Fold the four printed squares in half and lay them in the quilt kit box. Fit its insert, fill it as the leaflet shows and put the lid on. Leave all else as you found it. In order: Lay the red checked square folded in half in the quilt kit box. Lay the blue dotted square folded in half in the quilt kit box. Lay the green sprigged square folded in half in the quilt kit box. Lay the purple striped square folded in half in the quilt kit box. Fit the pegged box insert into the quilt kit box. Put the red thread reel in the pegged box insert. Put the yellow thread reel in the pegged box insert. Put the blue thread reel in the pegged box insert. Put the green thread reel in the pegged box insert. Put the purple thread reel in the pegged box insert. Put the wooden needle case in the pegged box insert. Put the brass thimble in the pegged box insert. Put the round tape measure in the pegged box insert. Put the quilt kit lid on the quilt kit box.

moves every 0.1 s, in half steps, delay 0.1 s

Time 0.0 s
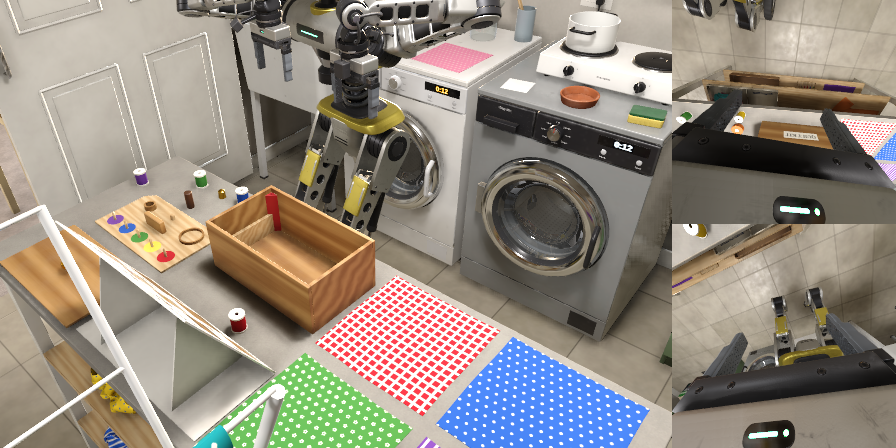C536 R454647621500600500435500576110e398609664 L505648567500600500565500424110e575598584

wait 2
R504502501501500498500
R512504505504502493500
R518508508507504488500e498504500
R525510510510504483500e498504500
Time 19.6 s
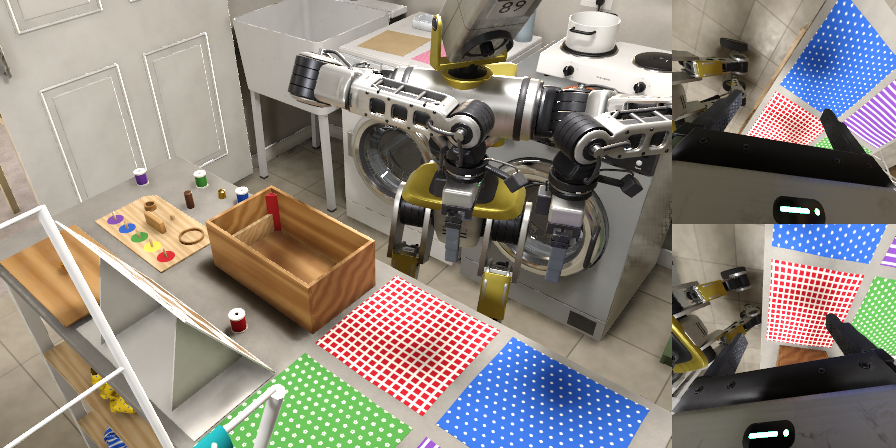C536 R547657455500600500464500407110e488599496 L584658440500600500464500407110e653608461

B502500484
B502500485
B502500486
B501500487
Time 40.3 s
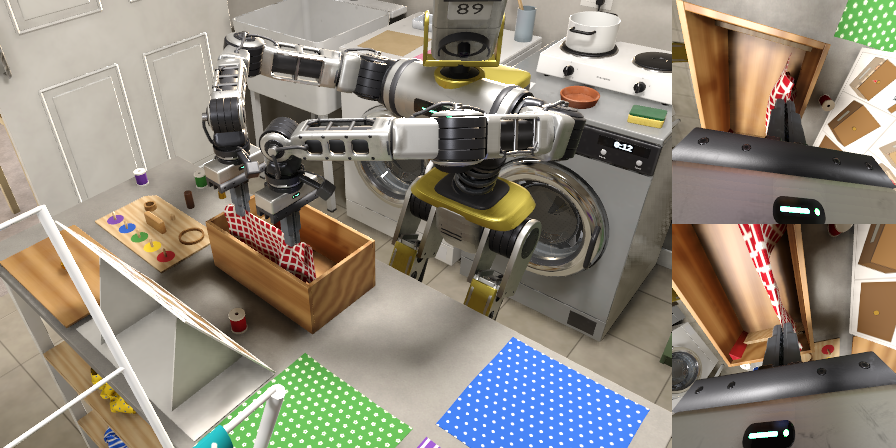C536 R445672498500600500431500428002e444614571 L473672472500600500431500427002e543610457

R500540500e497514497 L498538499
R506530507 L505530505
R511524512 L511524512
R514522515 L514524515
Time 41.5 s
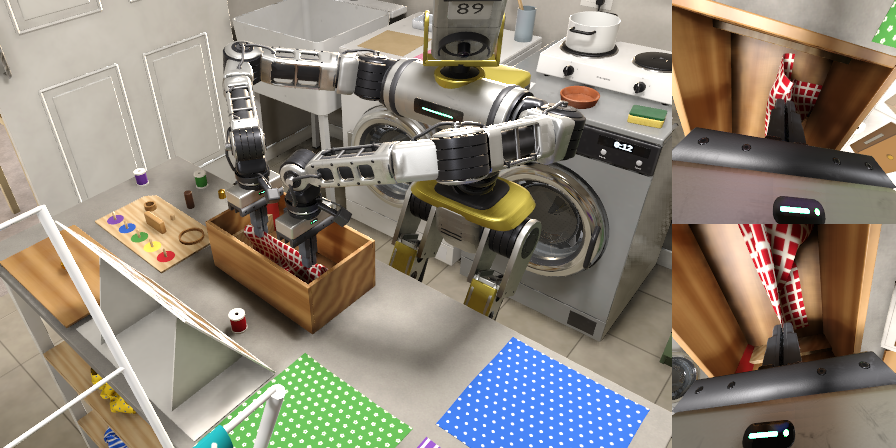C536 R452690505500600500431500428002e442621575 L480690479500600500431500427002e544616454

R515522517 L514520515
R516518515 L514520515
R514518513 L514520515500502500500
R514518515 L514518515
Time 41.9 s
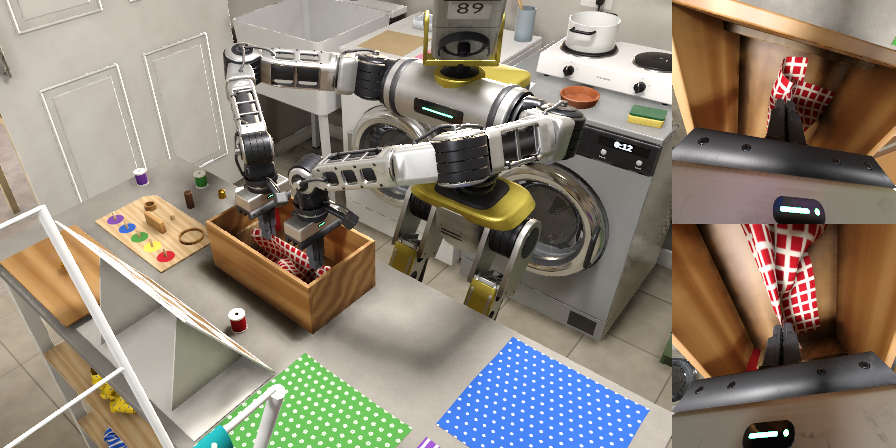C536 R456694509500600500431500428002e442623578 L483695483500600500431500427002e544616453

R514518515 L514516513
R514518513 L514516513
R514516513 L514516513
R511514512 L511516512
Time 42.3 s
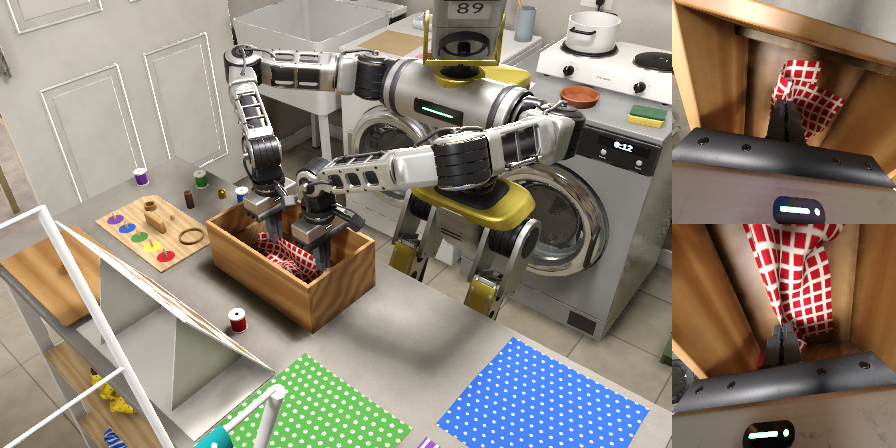C536 R459699512500600500431500428002e442625579 L486698486500600500431500428002e544617453

R506508507 L506510507
hold
R500500500
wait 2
R505500505 L505500505
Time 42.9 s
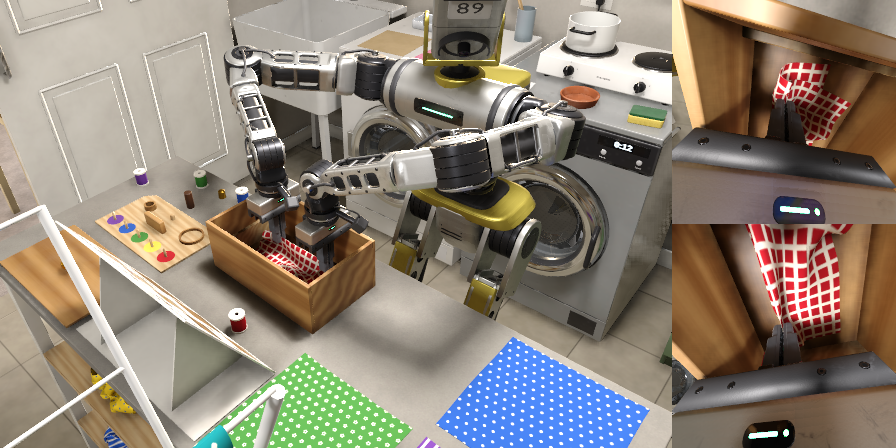C536 R460700513500600500431500428002e442626580 L487700487500600500431500428002e544618453

R509502510 L509500510
R511502510e501494504 L511500510e499490504
R509502510 L511500510
R506500507 L505500505
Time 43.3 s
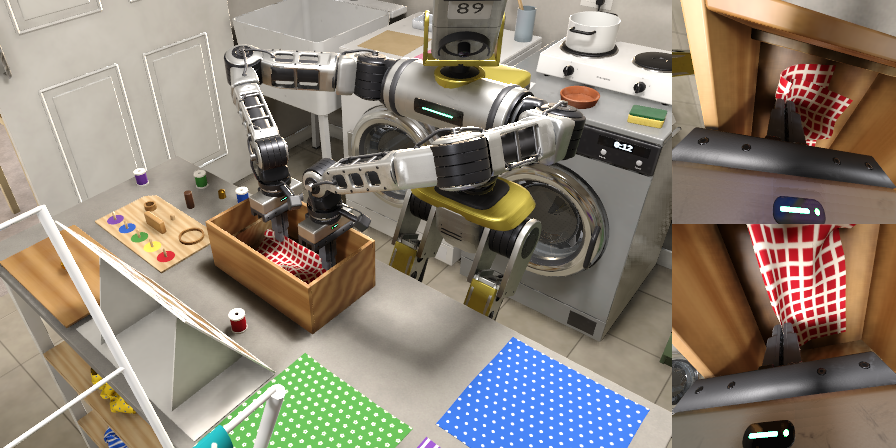C536 R461700515500600500431500428002e442626581 L489700489500600500431500428002e544617453

hold
hold
hold
R502496501500500500514 L503496503500500500514
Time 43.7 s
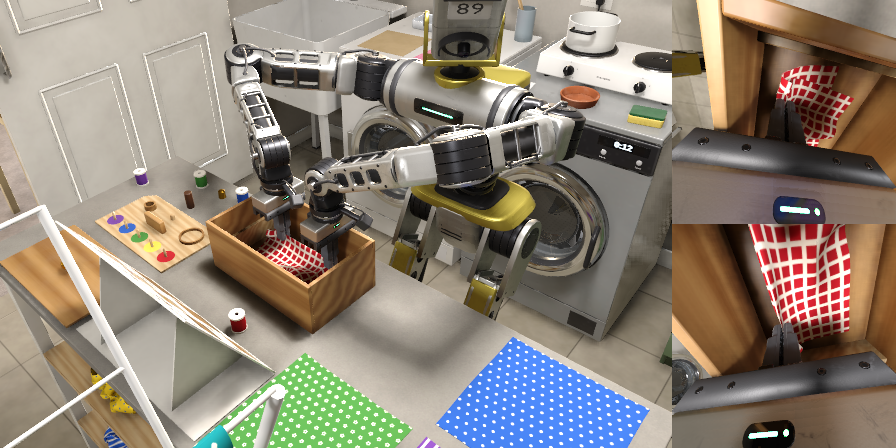C536 R462700516500600500431500428002e442625582 L489700489500600500431500428002e544617453

R505492503 L505492505
R505486505 L506486507
R506482507 L506484507
R508482508 L506482507
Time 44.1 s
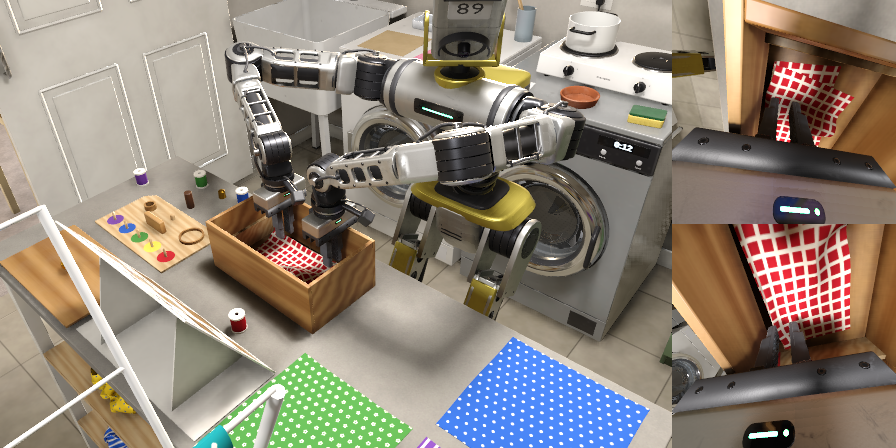C536 R463698516500600500431500428016e442625583 L490698491500600500431500428016e545615453

R506480507 L506480507
R502472501 L502472501
R498464499 L497462497
R494452493 L494450493
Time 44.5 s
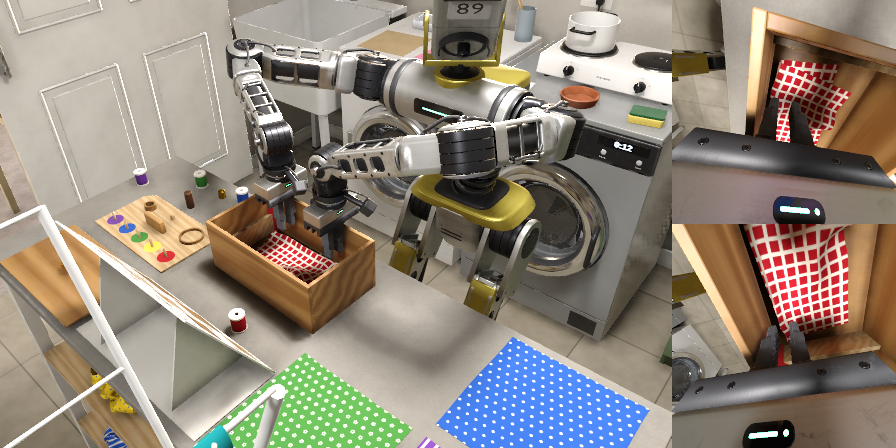C536 R464693517500600500431500428016e442623585 L491692492500600500431500428016e546613453

R492442492 L492442492e509472504
R491438490 L491440490e510470506
R491442490 L492442492e509474504
R492454492 L492452494
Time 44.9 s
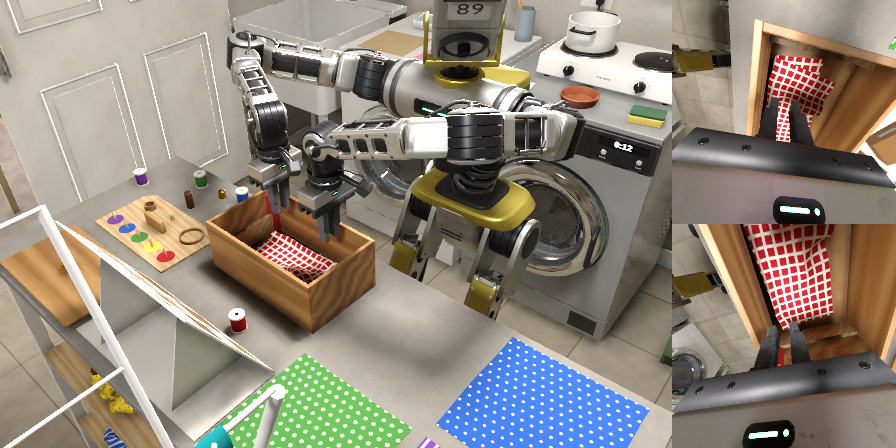C536 R462680516500600500431500428016e443619585 L489680490500600500431500428016e548607453

R495468495 L495468495
R498484499 L497484497
hold
hold
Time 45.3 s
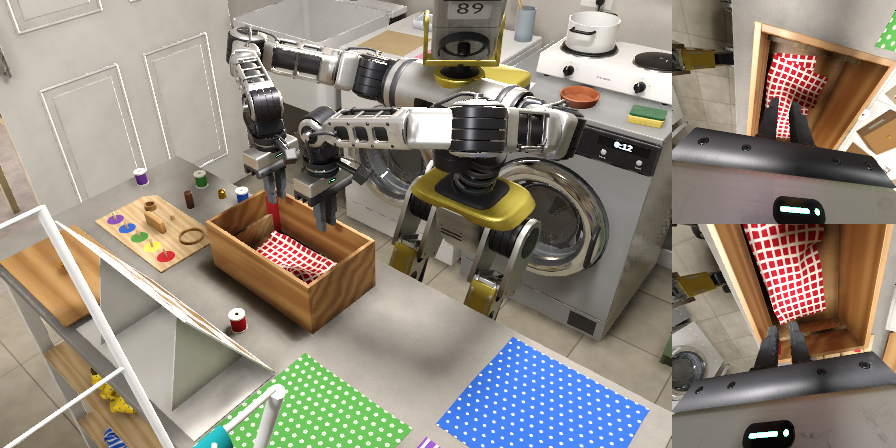C536 R461674515500600500431500428016e444616585 L488674489500600500431500428016e550604453

hold
R499500502 L497506495496500501484
R495498505 L491510490490500502500
R491494506 L484514485484500504500
R490494509 L481516480481500507500
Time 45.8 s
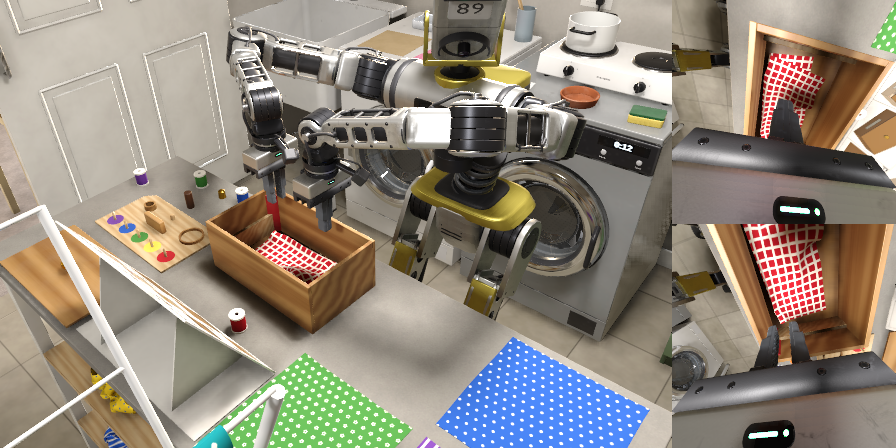C536 R461674515500600500431500428016e444616585 L487675488499600497431497428000e549604454

R488494511 L480518478479500507500
R490494511 L480518478479500507500
R490494511 L478516479479500507500
R488494511 L478516477479500507500e484494525
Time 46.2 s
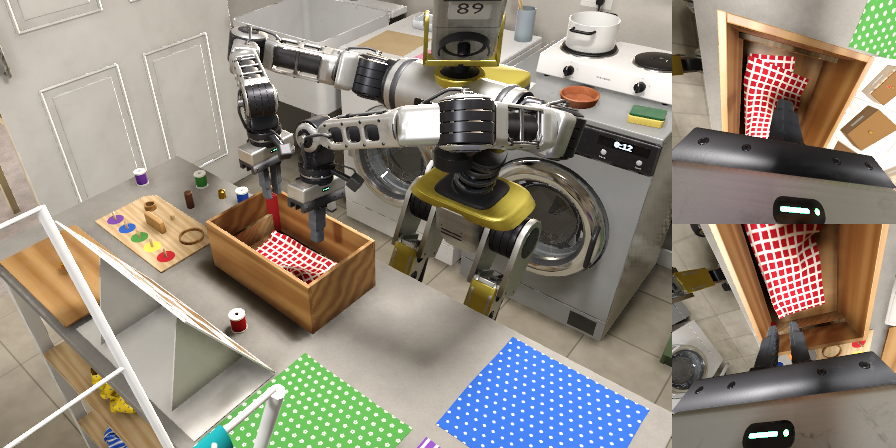C536 R459672517500600500431500428016e444617588 L483679483494598481431482430000e546604458

R488494509 L478518479479500507500e484496525
R490494509 L481518480481500507500e485500522
R490494509e504494509 L481520480483500506500
R492494508 L482522478483500506500
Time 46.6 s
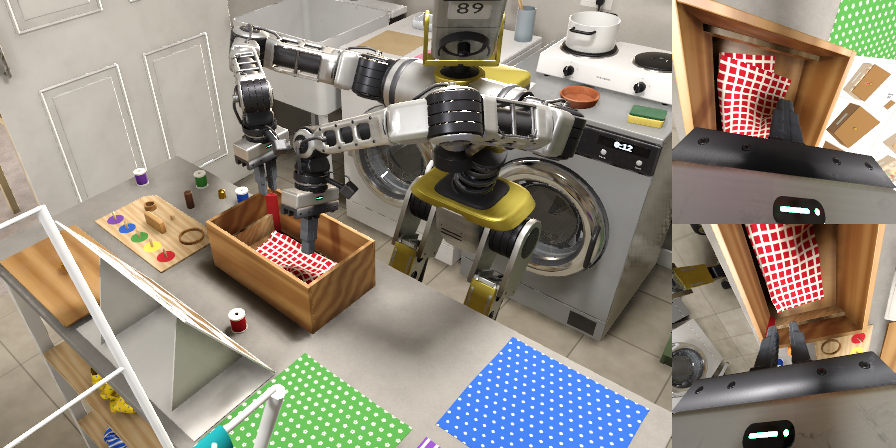C536 R456671520500600500431500428016e444617591 L478683478489594466432468433000e542603463

L489532480
R499500502 L492542484e488534493
R500500500 L494546483e492544484
L494546483e492544485
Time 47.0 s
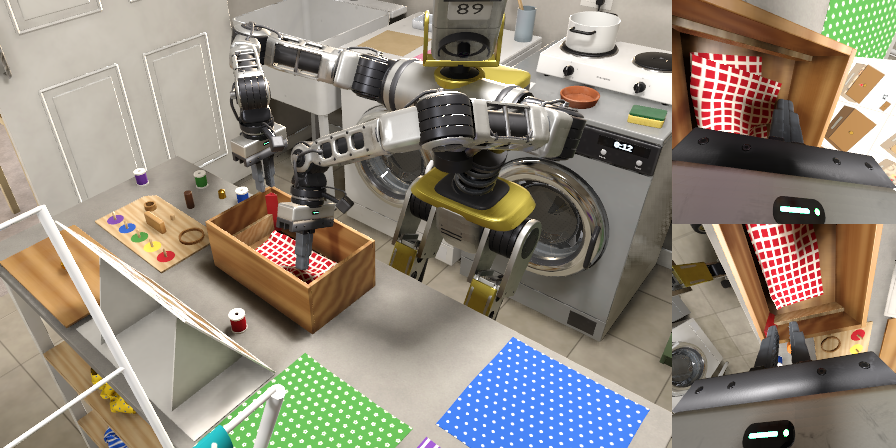C536 R455670521500600500431500428016e445617592 L475690474487590459433462436000e539608465

L494546485e493544487
L495542487e495544487
L496532491e496536491
L499520494
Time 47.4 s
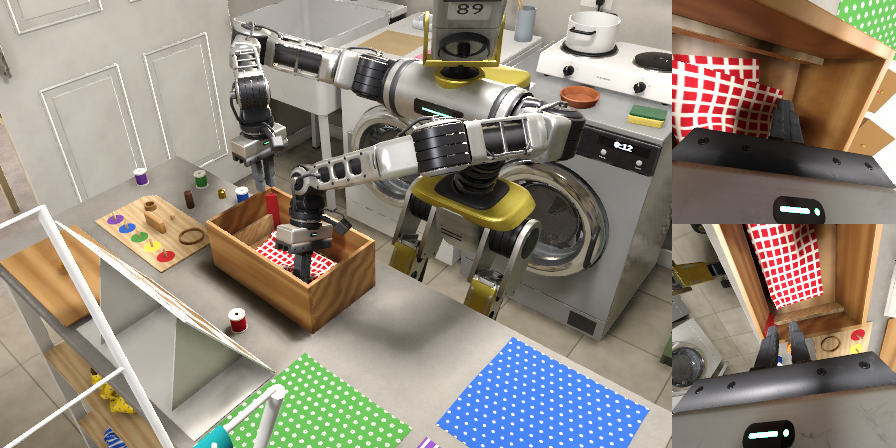C536 R455670521500600500431500428016e445617592 L474700470487591460433462436000e538618461

L500514498498500500500
L500512498
L500512500
L500512500
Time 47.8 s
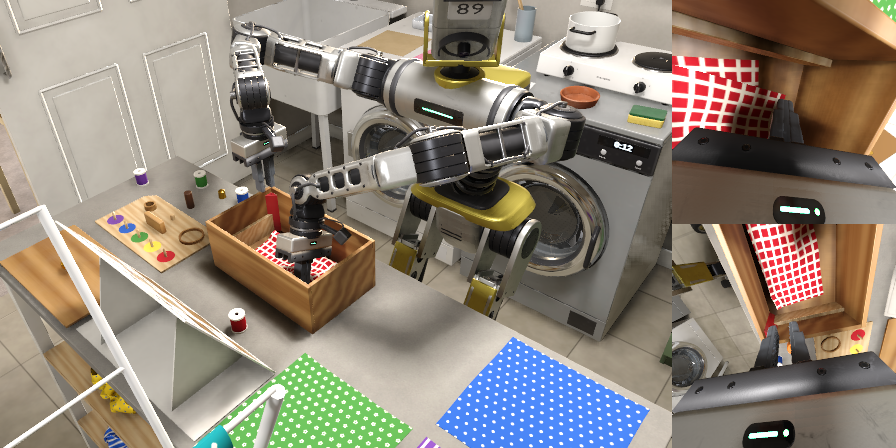C536 R455670521500600500431500428016e445617592 L474704469487590459433461436000e537621461

L500514500
L500512500e501514496
L500506500
L500502500
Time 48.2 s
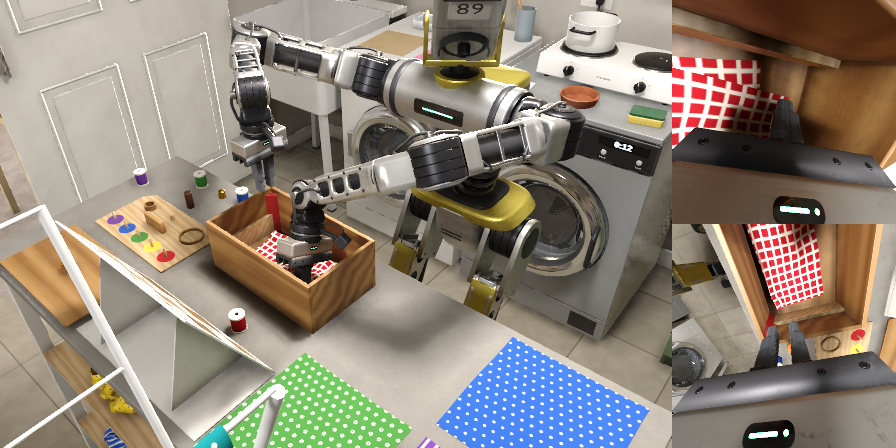C536 R455670521500600500431500428016e445616592 L474706469487590459433461436000e537623461

hold
hold
L506502499
L511502495
L515502492
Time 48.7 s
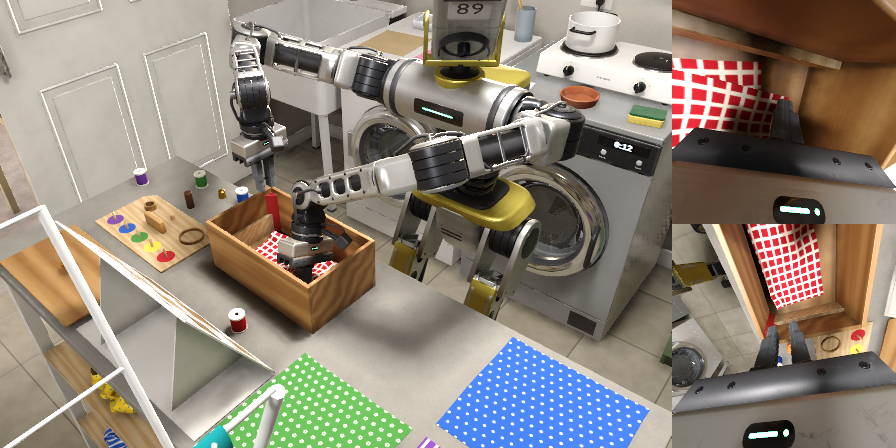C536 R455670521500600500431500428016e445616592 L474706469487590459433461436000e537623460

L516502492
L517502494
L515502494
L515502494
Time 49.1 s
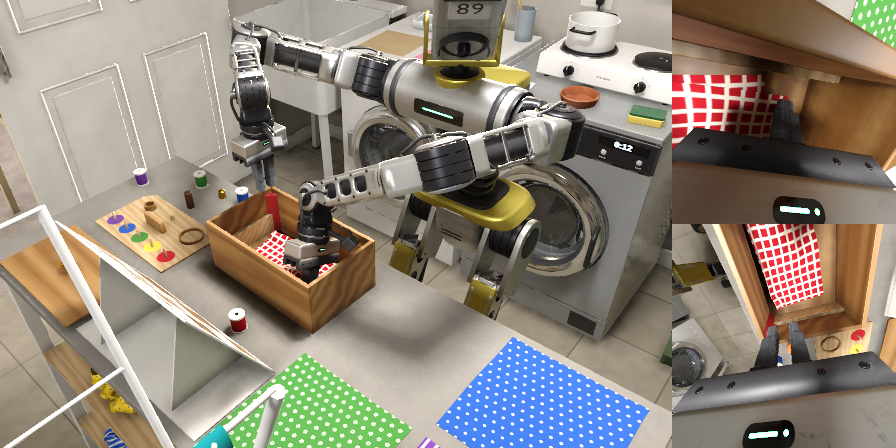C536 R455670521500600500431500428016e445616592 L478706468486590459434461436000e539622458

L515502494
L517502494
L517502496
L516502496
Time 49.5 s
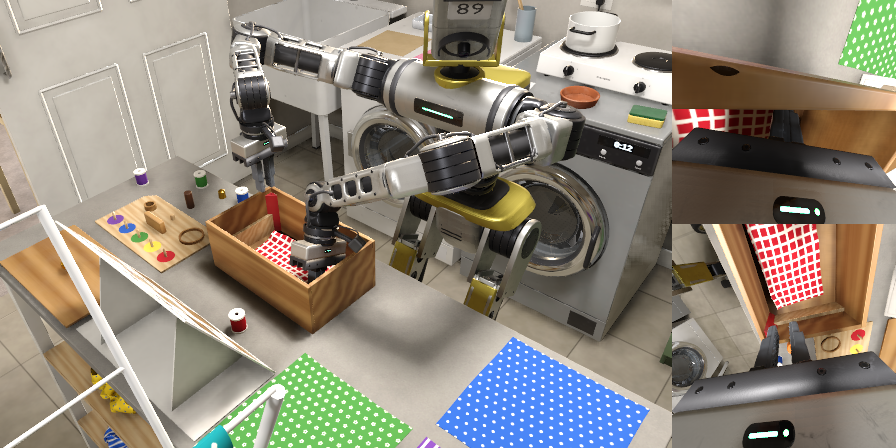C536 R455670521500600500431500428016e445616592 L481706467486590459434461436000e541621456

L514502497
hold
L504502499
hold
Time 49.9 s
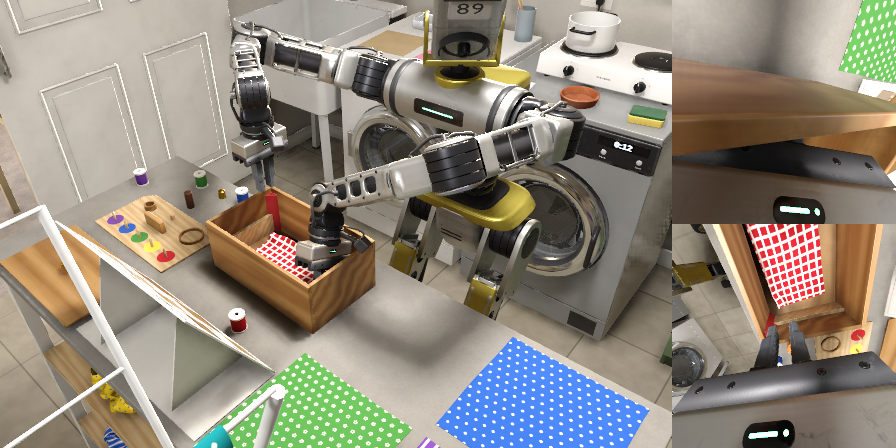C536 R455670521500600500431500428016e445616592 L483706467486590459434461436000e542620454

hold
L501492498
L501480498
L500470500
L501466506
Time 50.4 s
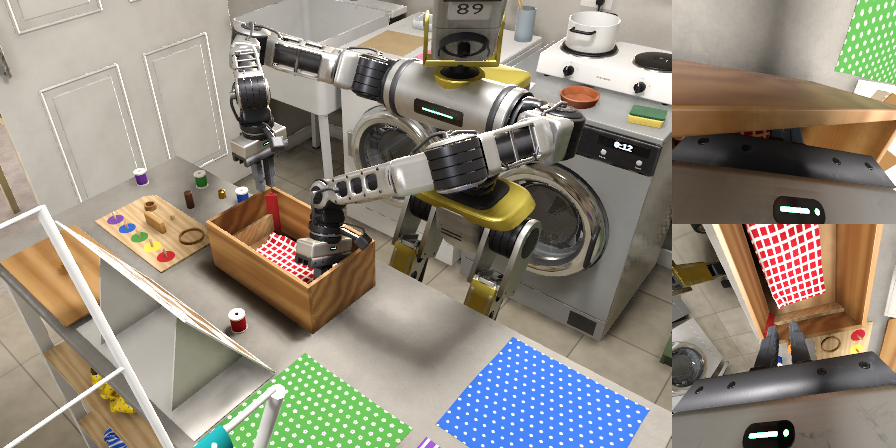C536 R455670521500600500431500428016e445617592 L483703466487590459433461436000e543619454

L503460512
L504454516e506466507
L507450521
L508446525
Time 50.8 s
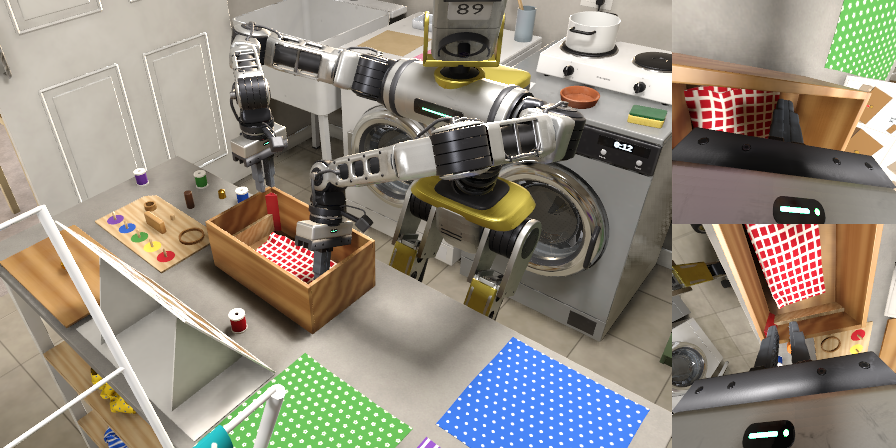C536 R455670521500600500431500428016e445617592 L484694469487590459433461436000e544614454

L507450521504500499500
L504458517510500498500
L503466514515500494500
L500474508521500493500
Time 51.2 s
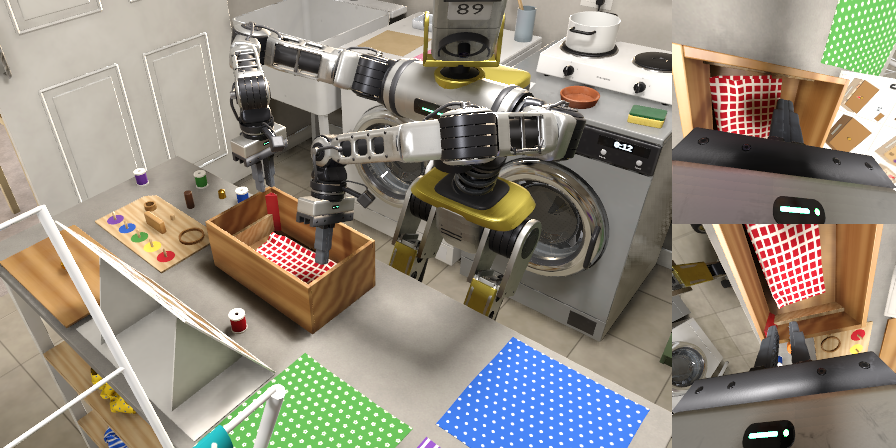C536 R455670521500600500431500428016e445617592 L486684474488592463433465435000e547608455

L500478506525500492500
L501478506525500492500
L501476506523500492500
L500478508523500492500
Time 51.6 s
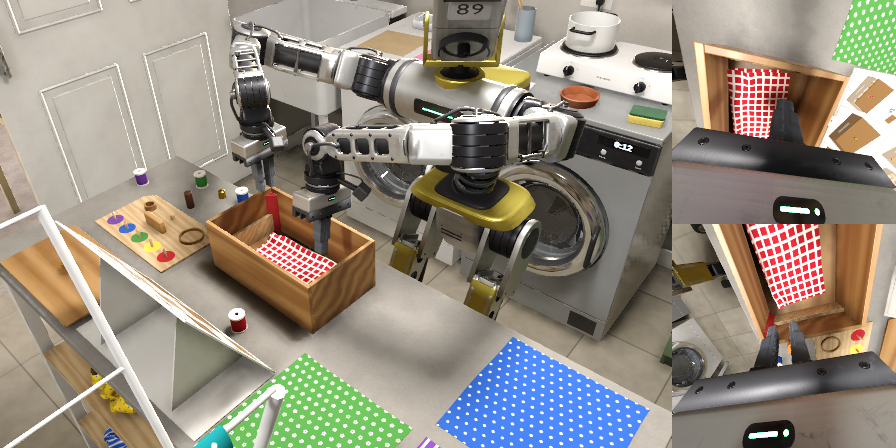C536 R455670521500600500431500428016e445617592 L486678475493598481431482430000e550609451

L500478506523500492500
L501480506521500493500e505502495
L501484504515500494500
L500490502510500498500
